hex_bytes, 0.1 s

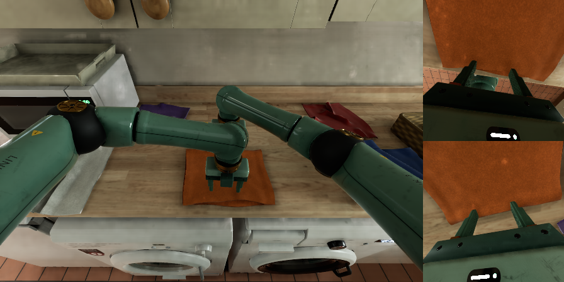R 55 488 436, 1 100 -1, -100 1 5, 72. L 41 490 276, 0 100 0, 100 0 -6, 72. Base. Head 0 46. Camera 1455, 0 72 70, 100 0 0

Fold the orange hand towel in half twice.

7F28308337E880D7B65878098238387FB7F07C8585800800800800800
